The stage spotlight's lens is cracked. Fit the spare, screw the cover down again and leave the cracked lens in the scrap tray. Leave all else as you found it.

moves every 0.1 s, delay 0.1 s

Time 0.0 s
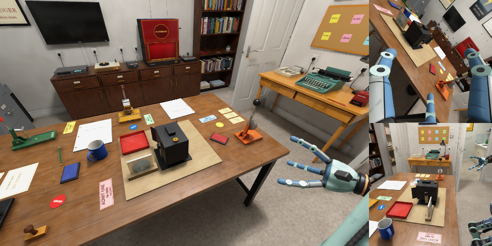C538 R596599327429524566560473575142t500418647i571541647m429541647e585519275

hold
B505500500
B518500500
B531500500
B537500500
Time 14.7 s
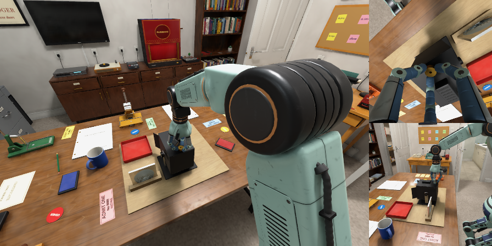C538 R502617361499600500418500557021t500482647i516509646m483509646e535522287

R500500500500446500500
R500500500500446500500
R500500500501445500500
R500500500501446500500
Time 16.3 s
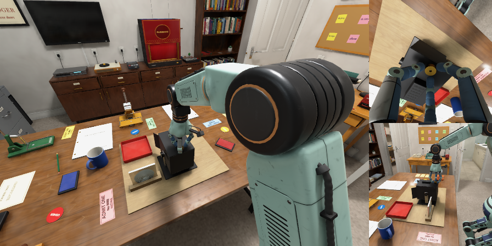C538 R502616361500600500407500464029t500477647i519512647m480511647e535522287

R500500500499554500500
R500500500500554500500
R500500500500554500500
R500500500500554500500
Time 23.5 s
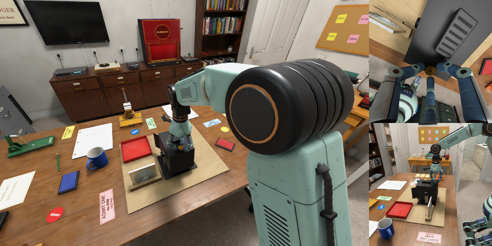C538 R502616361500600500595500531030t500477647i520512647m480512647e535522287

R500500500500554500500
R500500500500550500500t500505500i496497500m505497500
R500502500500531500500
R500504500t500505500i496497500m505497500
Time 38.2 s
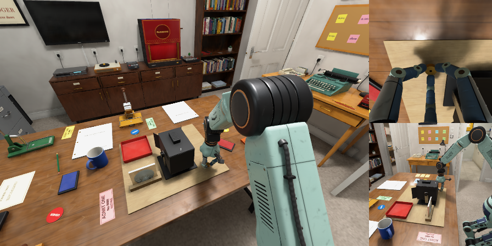C538 R537655367500600500401500511020t500482646i517509646m486509646e542532304

R499512500
R500506500
Rm505496497
hold
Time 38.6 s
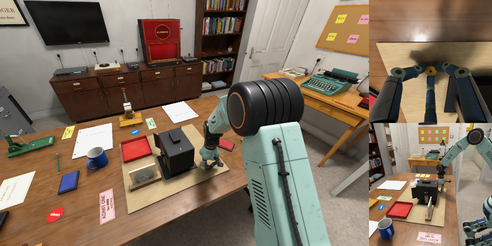C538 R537659367500600500401500511020t500482646i517509646m486508646e542534307

hold
Rt500503498i496497498m503498499
Rt500499500i500500501m500500501
Rt500498500i502501500m498501500
Rt500496500i503502500m497502500
Rt500496500i504502499m496502499
Rm496503500
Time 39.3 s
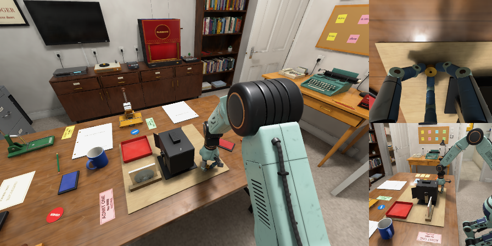C538 R537660367500600500401500511025t500479646i519510646m484509646e542535307

Rt500498500i501501500m496502500
Ri500501501m497502501
hold
hold
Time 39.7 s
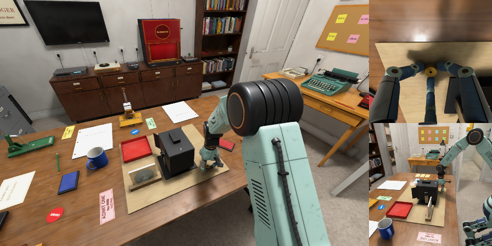C538 R537660367500600500401500511033t500476646i522512646m480512646e542535307

R499486500t500499500m499500500
R499469500
R500455500
R501448500502503500500t500494500i506503500m494503500
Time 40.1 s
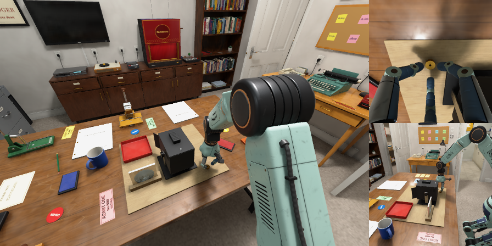C538 R536650367500600500401500511034t500475646i521512647m479512646e542531304

R500447499509514502500t500491500i508505500m492505500
R500450498516526505500m493504500
R500458497521536510500
R500466498524542515500
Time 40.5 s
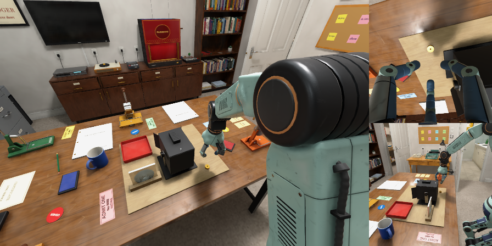C538 R536628367497598518408490537050t500467646i528516647m472516646e544520287

R500469498522545520500
R498469498519545524500
R494470500512544527500
R489471501506542530500
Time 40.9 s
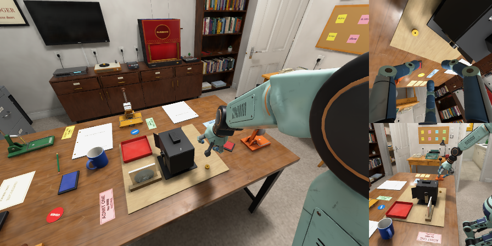C538 R535613367492585552459450576052t500466646i529517647m471517647e546512265

R482478503500539529500
R477485504495536529500
R473493505492535528500
R472500505489536526500
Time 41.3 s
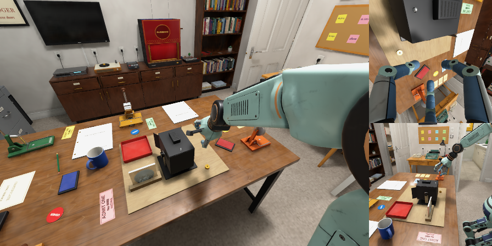C538 R527605369488581557531449580052t500466646i529517647m471517647e547511259

R471503505484537523500
R471504506479538520500
R470504507474541515500
R469504507471542510500
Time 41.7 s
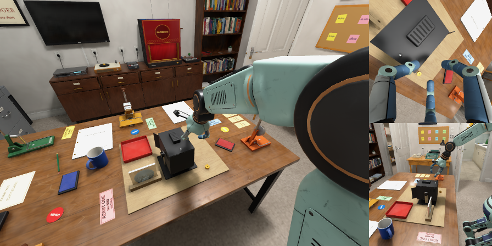C538 R514606371489591540582486555052t500466646i529517647m471517647e545513268

R468505508472542504500
R468505507475539499500
R471505505482528498500
R476504504490515498500
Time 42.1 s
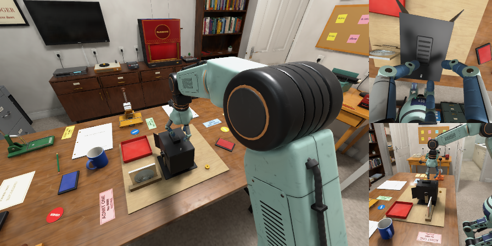C538 R501608373499600506600501500052t500466646i529517647m471517647e535523289

R487502502496506499500
hold
hold
hold
